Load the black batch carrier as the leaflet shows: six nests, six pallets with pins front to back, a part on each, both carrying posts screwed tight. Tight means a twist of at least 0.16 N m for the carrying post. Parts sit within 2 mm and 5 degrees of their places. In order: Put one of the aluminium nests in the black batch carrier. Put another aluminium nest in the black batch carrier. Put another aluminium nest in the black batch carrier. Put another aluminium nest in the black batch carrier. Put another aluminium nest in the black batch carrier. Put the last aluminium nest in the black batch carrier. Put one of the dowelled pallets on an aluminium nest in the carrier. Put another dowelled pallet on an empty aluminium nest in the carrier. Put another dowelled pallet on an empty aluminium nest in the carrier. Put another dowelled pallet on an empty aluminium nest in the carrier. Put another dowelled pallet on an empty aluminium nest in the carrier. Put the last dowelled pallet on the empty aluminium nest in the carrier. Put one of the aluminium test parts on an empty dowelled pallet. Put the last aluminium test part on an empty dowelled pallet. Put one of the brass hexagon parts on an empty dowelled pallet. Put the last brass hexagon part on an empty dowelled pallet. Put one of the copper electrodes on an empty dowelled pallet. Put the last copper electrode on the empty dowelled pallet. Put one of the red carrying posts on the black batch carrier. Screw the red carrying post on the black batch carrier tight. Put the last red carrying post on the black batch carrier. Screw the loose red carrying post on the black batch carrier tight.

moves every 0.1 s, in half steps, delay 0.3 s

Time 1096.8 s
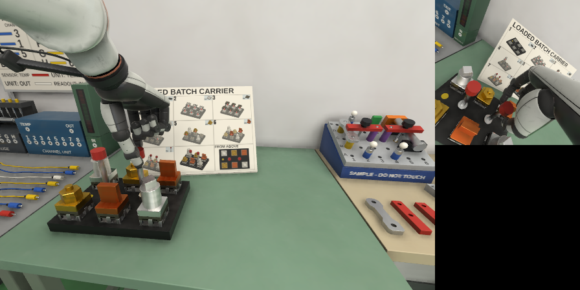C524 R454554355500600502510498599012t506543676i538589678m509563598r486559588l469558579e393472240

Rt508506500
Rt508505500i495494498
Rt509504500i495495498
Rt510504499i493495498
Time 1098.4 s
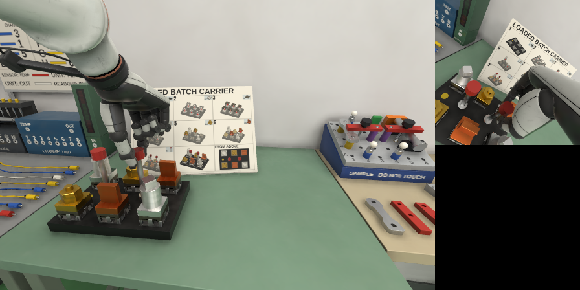C524 R454554355500600502510498599018t521539676i523593678m509563598r486559588l469558579e393472240

Rt489510500i509491500
Rt499509500i502491499
Rt506510499i496490498
Rt508509499i495491498
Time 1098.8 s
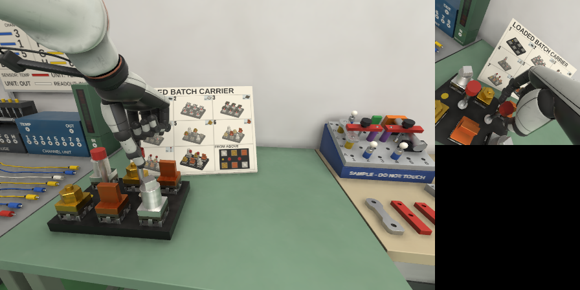C524 R454554355500600502510498599009t503545676i541587678m509563598r486559588l469558579e393472240

Rt508505500i495494499
Rt508504500i495494498
Rt510503499i494495497
Rt511503498i493496497
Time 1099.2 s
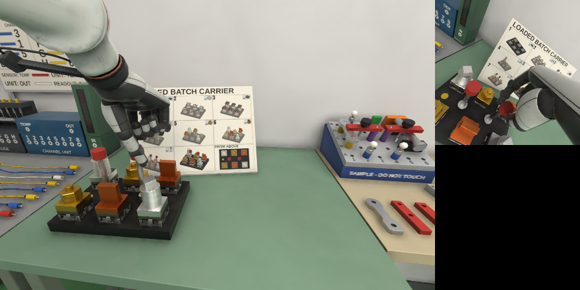C524 R454554355499600502510498599001t503551676i540582678m509563598r486559588l469558579e393472240

Rt513504498i492496497
Rt513505498i491495497
Rt513506498i492493497
Rt512507498i493492498
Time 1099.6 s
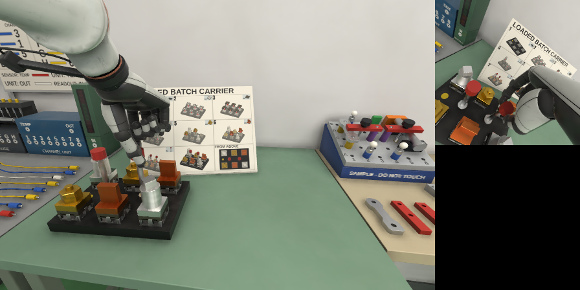C524 R454554355500600502510498599007t508546676i535586678m509563598r486559588l469558579e393472240

Ri496491498
Rt504499500i497501500
Rt502496500i499504500
R498498499t500496500i501504500
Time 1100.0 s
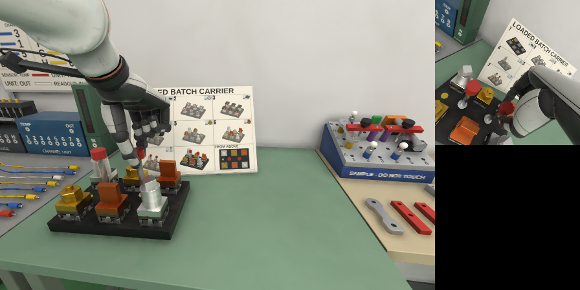C524 R454554355500600502510498599013t520542676i523590678m509563598r486559588l469558579e393472241

Rt494498500i507501500
Rt486503500i514497500
Rt482508500i517492500
Rt486510499i513491499
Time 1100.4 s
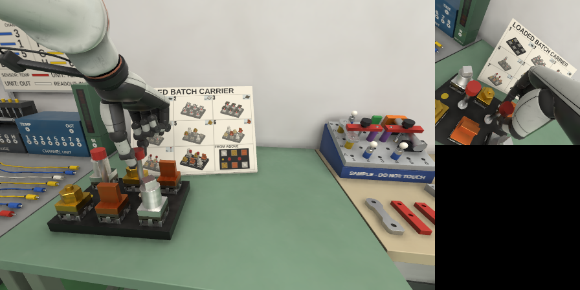C524 R454554355500600502510498599019t520539676i525594678m509563598r486559588l469558579e393472240

Rt495509499i505491499
Rt503509499i498491498
Rt507509499i494491498
Rt508506500
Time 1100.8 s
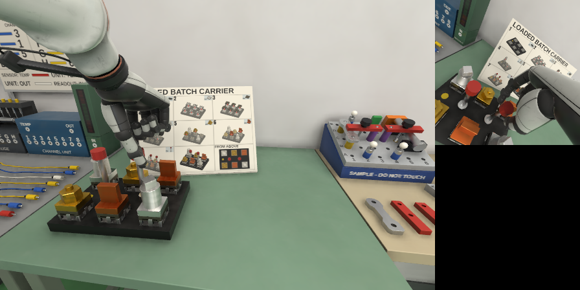C524 R454554355500600502510498599004t502548676i542584678m509563598r486559588l469558579e393472240

Rt508505500i495494498
Rt509504500i495495498
Rt510504499i493496498
Rt512503499i492496498
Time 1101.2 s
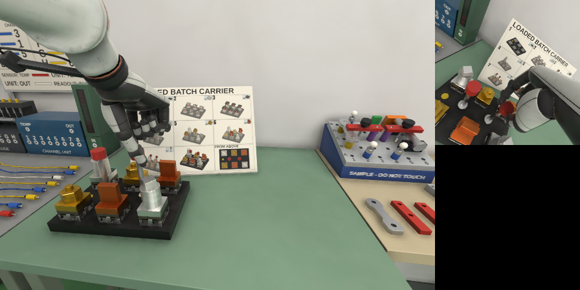C524 R454554355500600502510498599001t504550676i539582678m509563598r486559588l469558579e393472240

Rt513504498i491495497
Rt513506498i492494497
Rt512507498i493492497
Rt511508498i495491498
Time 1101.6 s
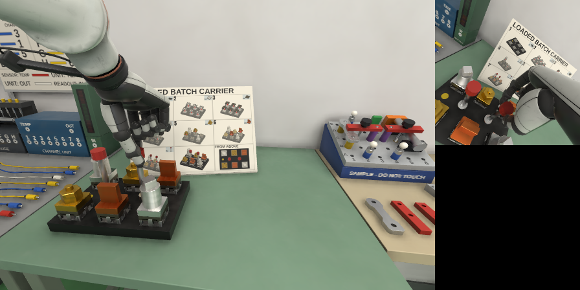C524 R454554355500600502510498599008t509545676i533587679m509563598r486559588l469558579e393472240

Rt505500500i496500500
Rt503497500i499503500
Rt501496499i500504499
Rt497497499i504502499
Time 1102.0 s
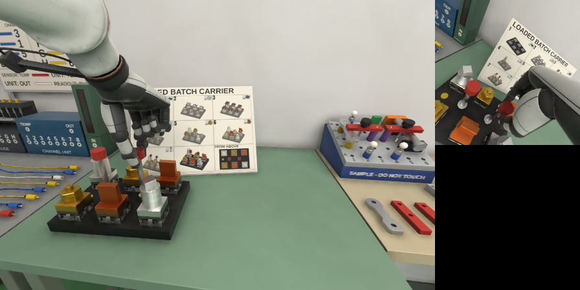C524 R454554355500600502510498599013t520542677i523590679m509563598r486559588l469558579e393472241

Rt489501500i511499500
Rt483506500i517494500
Rt483510500i516491500
Rt491510500i508491500
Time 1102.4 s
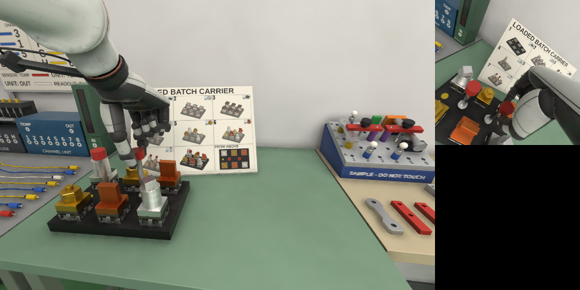C524 R454554355500600502510498599018t517539676i527593678m509563598r486559588l469558579e393472240

Rt500509500i500491499
Rt507509499i495490498
Rt507508499i494491498
Rt508505500i495494499
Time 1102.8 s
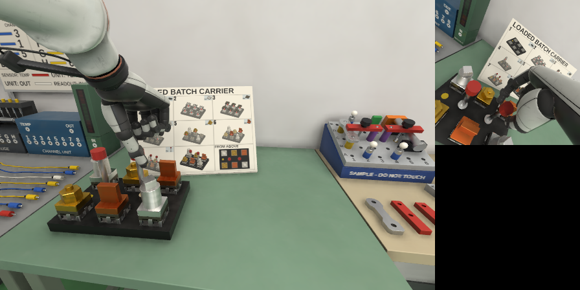C524 R454554355500600502510499599004t501548676i542584678m509563598r486559588l469558579e393472240

Rt509504500i495495498
Rt510503499i494496497
Rt511503498i493496497
Rt513504498i492495497
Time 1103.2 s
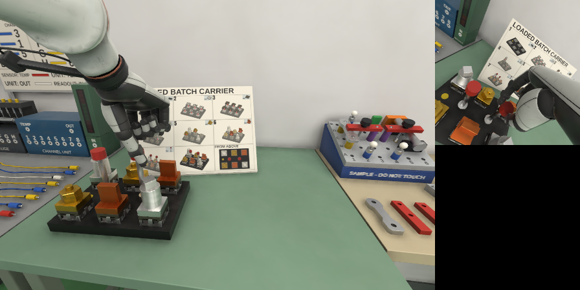C524 R454554355499600502510498599002t505550676i539583679m509563598r486559588l469558579e393472240

Rt513505498i492494497
Rt513507498i492493497
Rt511508498i493492498
Rt509509498
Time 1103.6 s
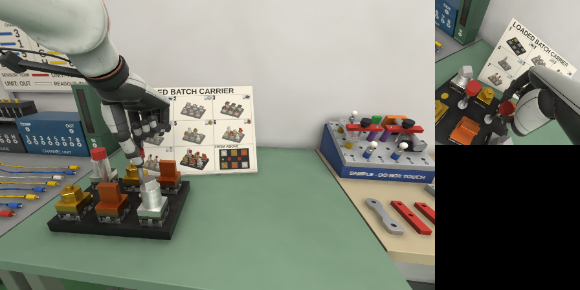C524 R454554355500600502510498599009t511545676i532588678m509563598r486559588l469558579e393472241

Rt504498500i498501500
Rt502496500i500504500
Rt499496499i502504499
Rt492499500i508501500
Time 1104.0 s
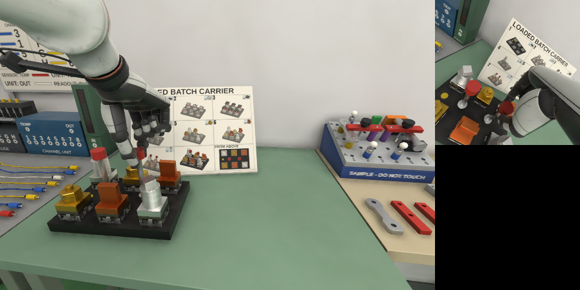C524 R454554355500600502510498599013t520542676i522590679m509563598r486559588l469558579e393472241

Rt484504500i514496500
Rt482509500i517492500
Rt488510500i512491500
Rt497509499i504491499
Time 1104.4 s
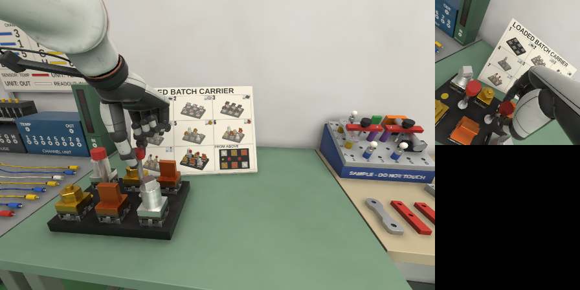C524 R454554355500600502510498599018t516539676i528593678m509563598r486559588l469558579e393472240

Rt504509499i496491498
Rt508509499i494490498
Rt508505500i495493498
Rt508505500i495494498
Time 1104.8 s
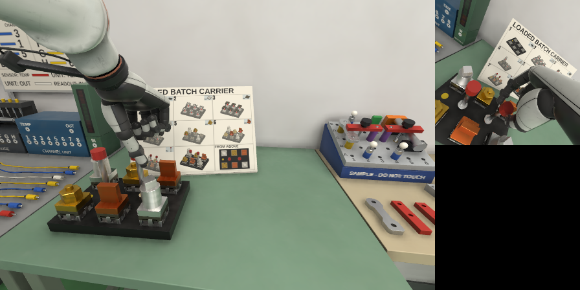C524 R454554355500600502510499599001t503550676i541582678m509563598r486559588l469558579e393472240

Rt509504500i494495498
Rt511504499i493496498
Rt512504498i492495497
Rt513505498i492495497
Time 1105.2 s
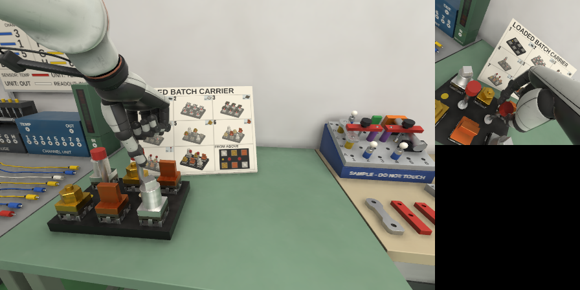C524 R454554355500600502510498599002t504549676i539583678m509563598r486559588l469558579e393472240

Rt513506498i492494497
Rt512507498i493492498
Rt510508498i495491498
Rt505499499i497500499
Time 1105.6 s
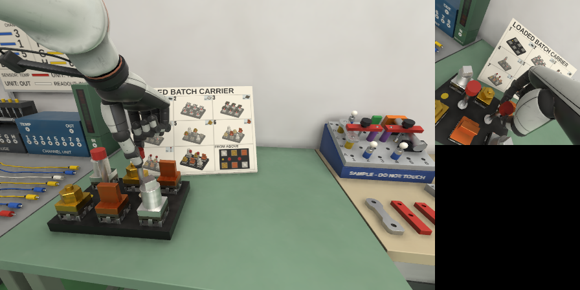C524 R454554355500600502510498599010t513544676i530589678m509563598r486559588l469558579e393472241

Rt503497499i499503499
R498500499t501496499i500504499
Rt494498500i505502500
Rt486502500i512498500
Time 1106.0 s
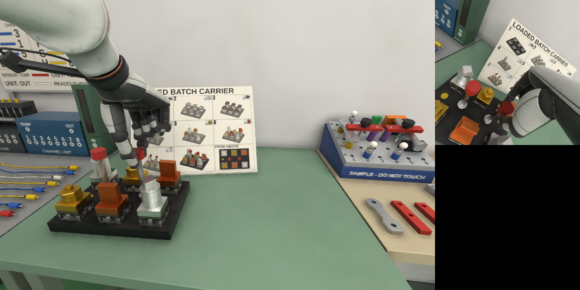C524 R454554355500600502510498599015t521541676i523591678m509563598r486559588l469558579e393472241

Rt482507500i517493500
Rt485510500i515491500
Rt493509500i506492500
Rt502510500i499491499
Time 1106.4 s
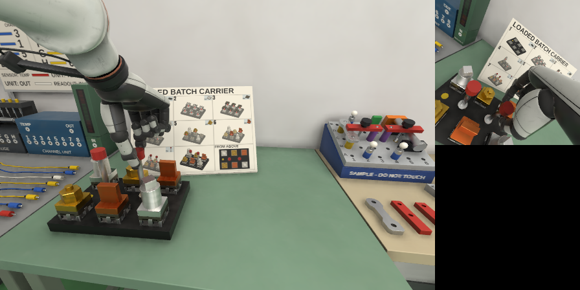C524 R454554355500600502510498599014t509541676i535591678m509563598r486559588l469558579e393472240

Rt507510499i494490498
Rt508506500i495493498
Rt508505500i495494498
Rt509504500i495495498
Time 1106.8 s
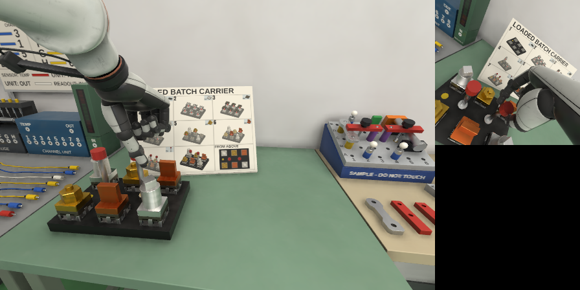C524 R454554355500600502510498599001t503550676i541582678m509563598r486559588l469558579e393472241

Rt511504499i494495498
Rt512503498i493495497
Rt513504498i491495497
Rt513505498i491494497
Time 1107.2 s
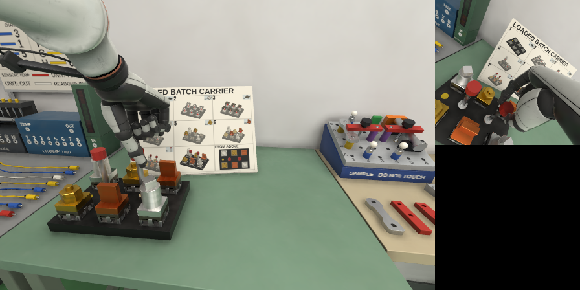C524 R454554355500600502510498599003t505549677i538584679m509563598r486559588l469558579e393472240

Rt512507498i492493497
Rt511508498i495492498
Rt506500500i496500500
Rt504498500i499502500
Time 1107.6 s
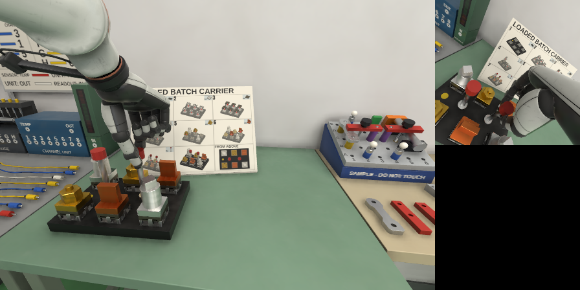C524 R454554355500600502510499599012t515543676i527589678m509563598r486559588l469558579e394472241

Rt502496499i499504499
Rt498497499i503503499
Rt490500500i510500500
Rt483505500i516495500
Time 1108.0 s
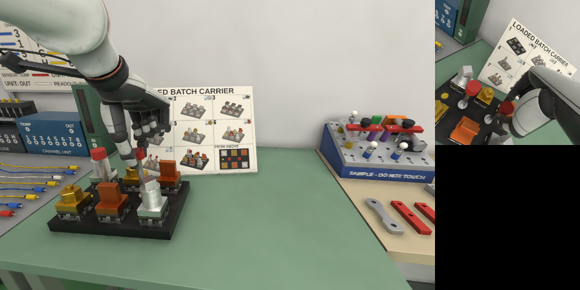C524 R454554355500600502510498599016t522540676i522592678m509563598r486559588l469558579e393472241

Rt482509500i516491500
Rt489510500i509491500
Rt499509500i502491499
Rt506510499i496491498
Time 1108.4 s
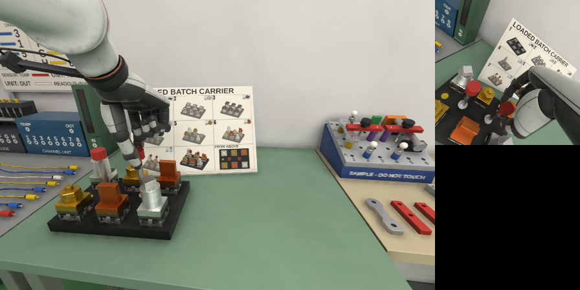C524 R454554355500600502510498599014t508541676i536590678m509563598r486559588l469558579e393472240

Rt508509499i495491498
Rt508505500i495494499
Rt508504500i495495498
Rt510503500i494496498
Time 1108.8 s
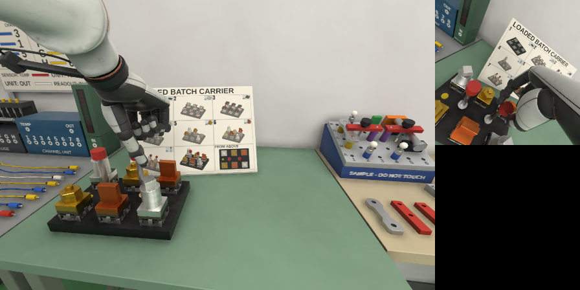C524 R454554355500600502510499599000t503551676i540582678m509563598r486559588l469558579e393472241

Rt511503499i493496498
Rt513504498i492496497
Rt513505498i491495497
Rt513506498i492494497
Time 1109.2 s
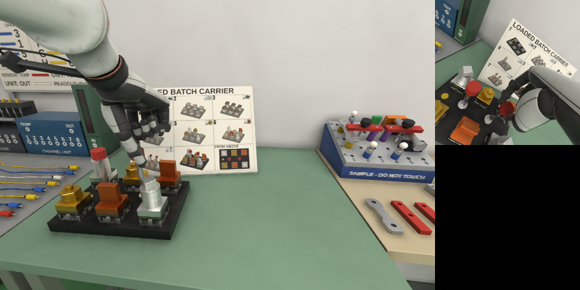C524 R454554355500600502510498599004t506548677i537585678m509563598r486559588l469558579e393472240

Rt512508498i493492498
Rt510509498
Rt505499500i498501500
Rt502496499i499504499
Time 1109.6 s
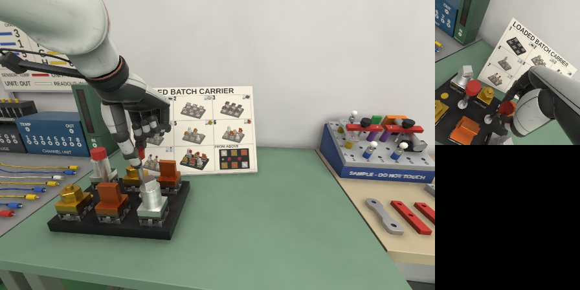C524 R454554355500600502510498599012t516543676i526590678m509563598r486559588l469558579e393472241

Rt500496499i501504499
Rt494498500i507501500
Rt486503500i514497500
Rt482508500i517492500
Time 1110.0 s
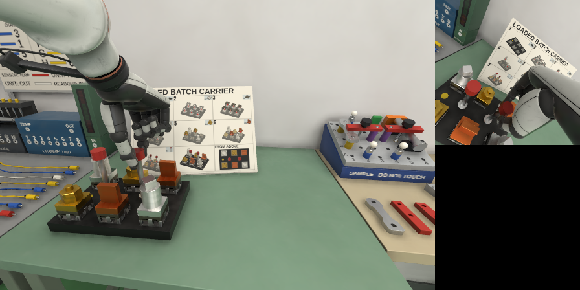C524 R454554355499600502510498599017t521540676i522592678m509563598r486559588l469558579e393472241

Rt486510500i513491500
Rt495509500i505491500
Rt503510500i497491499
Rt507510499i494490498
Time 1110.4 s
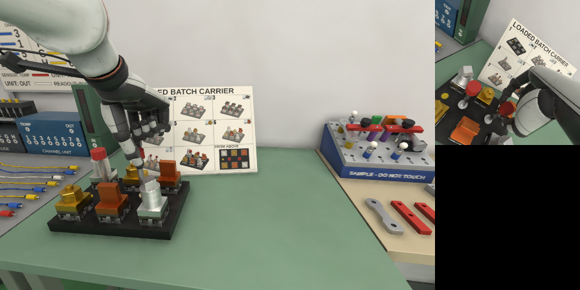C524 R454554355500600502510498599011t505543676i539588678m509563598r486559588l469558579e393472240

Rt508506499i495493498
Rt508505499i495494498
Rt509504499i494495497
Rt510504499i493496497
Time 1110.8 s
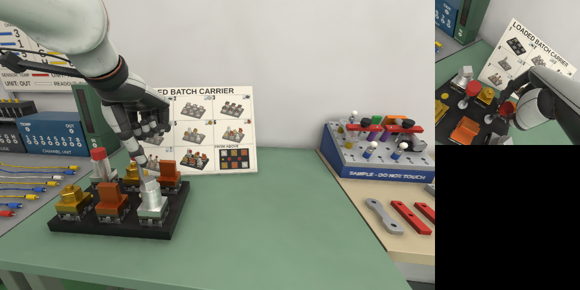C524 R454554355499600502510498599000t503551676i540582678m509563598r486559588l469558579e393472240

Rt512504498i493496497
Rt513505498i492495497
Rt513506498i492494498
Rt512507498i493493498
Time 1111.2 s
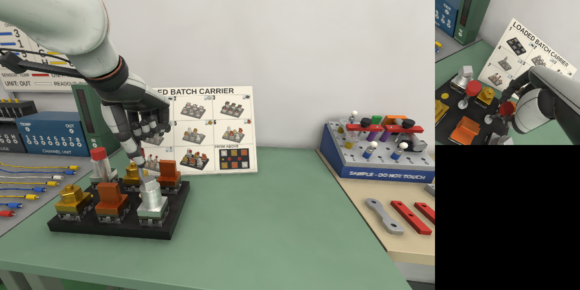C524 R454554355499600502510499599006t507547676i535586678m509563598r486559588l469558579e393472241

Rt511508498i495492498
Rt505500500i496500500
Rt503497500i498503500
Rt502496499i500504499
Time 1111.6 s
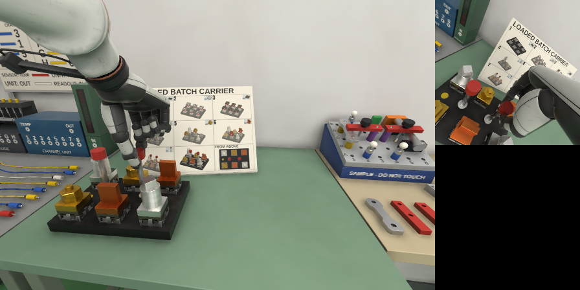C524 R454554355500600502510499599013t518542676i525590678m509563598r486559588l469558579e394472241

Rt497498499i504502499
Rt488501500i511499500
Rt482506500i516494500
Rt483509500i516491500
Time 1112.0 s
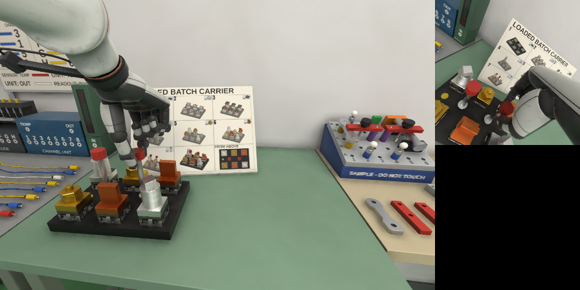C524 R454554355500600502510498599018t522539676i523593678m509563598r486559588l469558579e393472240

Rt491510500i508491500
Rt500510500i500491499
Rt507510499i495491498
Rt508508499i495491498
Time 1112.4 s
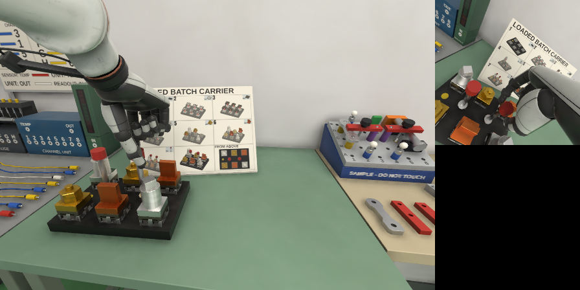C524 R454554355500600502510498599008t502545676i541586678m509563598r486559588l469558579e393472240

Rt508505500i495494499
Rt509504500i495495498
Rt511503499i494495497
Rt512503498i493495497
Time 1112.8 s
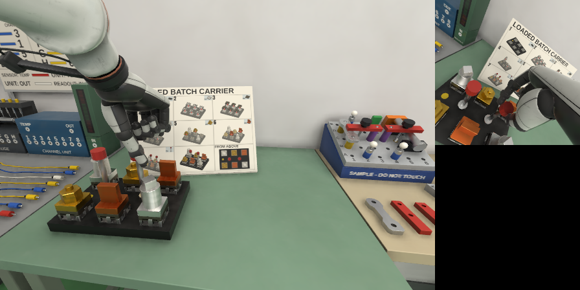C524 R454554355500600502510498599000t503551676i540582678m509563598r486559588l469558579e393472241

Rt513504498i492495497
Rt513505498i491494497
Rt512507498i492493497
Rt511508498i493492498
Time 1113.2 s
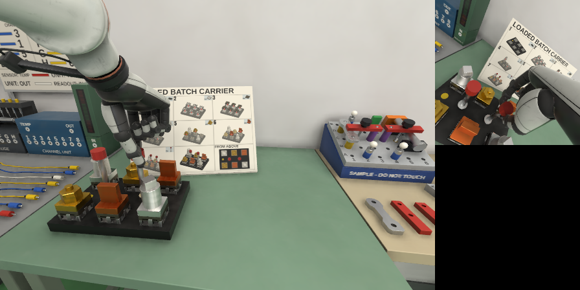C524 R454554355500600502510498599009t510545676i533587678m509563598r486559588l469558579e394472241

Rt509509498
Rt504498500i498502500
Rt502496499i500504499
Rt499496499i502504499
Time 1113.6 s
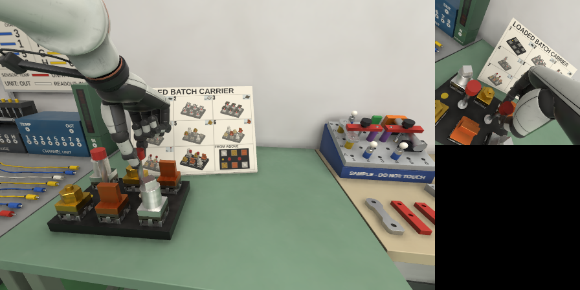C524 R454554355500600502510498599013t519542676i523590678m509563598r486559588l469558579e394472241

Rt492499500i508501500
R501500498t485504500i515496500
Rt482509500i517492500
Rt488510500i512491500
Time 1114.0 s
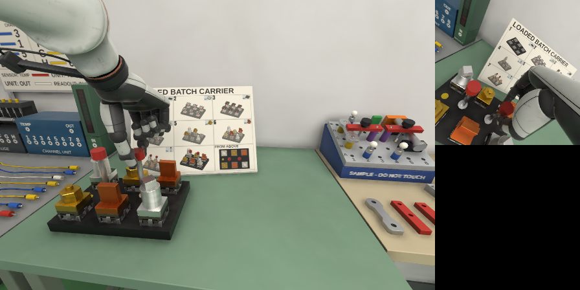C524 R454554355500600502510498599019t520538676i523594678m509563598r486559588l469558579e393472240

Rt496510500i503491500
Rt504510500i496491499
Rt507509499i494490498
Rt508505500i495493498
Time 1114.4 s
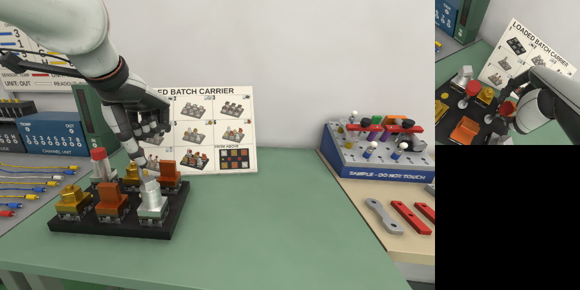C524 R454554355500600502510498599006t501547676i542585678m509563598r486559588l469558579e393472241

Rt508504500i495494498
Rt509503499i494495497
Rt511503499i493495497
Rt512503498i492495497
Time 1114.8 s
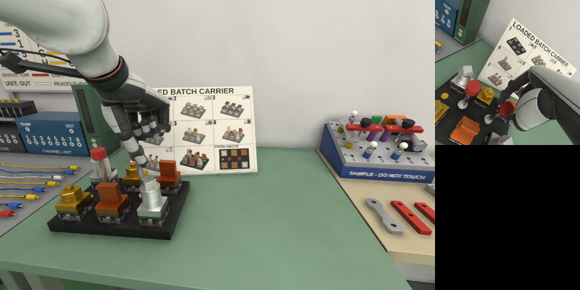C524 R454554355500600502510498599001t503551676i539583679m509563598r486559588l469558579e393472241

Rt513504498i492494497
Rt513506498i492493497
Rt512507498i493492497
Rt510508498i495491498
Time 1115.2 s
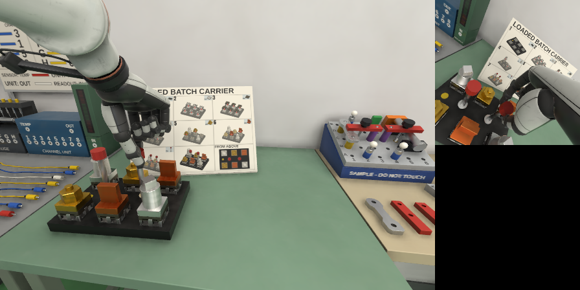C524 R454555355500600502510499599010t512545676i531588679m509563598r486559588l469558579e394472241

Rt505499500i497500500
Rt502496500i499503500
Ri500504499
Rt495498499i506502499
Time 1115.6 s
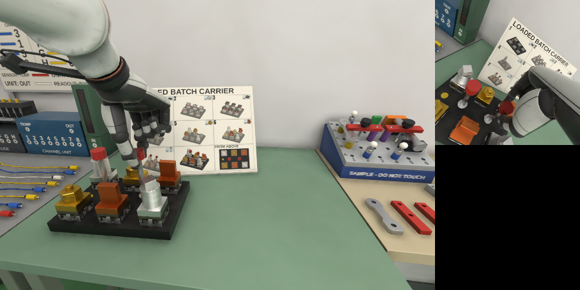C524 R454555355500600502510499599013t521542676i522590679m509563598r486559588l469558579e394472241

Rt487502500i513498500
Rt482507500i517493500
Rt484509500i515491500
Rt493510500i506491500
